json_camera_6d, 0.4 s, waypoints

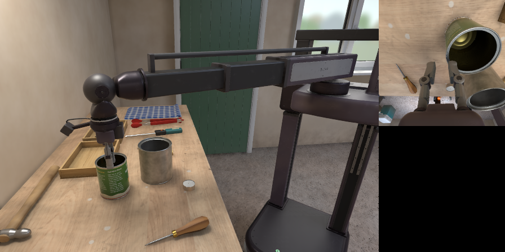R -209 95 608, 1 93 36, -18 -35 92, 20. Camera 1323, 0 -93 -37
{"arm": {"position": [-0.209, 0.095, 0.608], "rotation": [-0.984, 0.070, -0.165, -0.179, -0.354, 0.918], "gripper": 0.020}}

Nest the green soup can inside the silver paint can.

{"arm": {"position": [-0.214, 0.090, 0.619], "rotation": [-0.984, 0.070, -0.165, -0.179, -0.354, 0.918], "gripper": 0.020}}
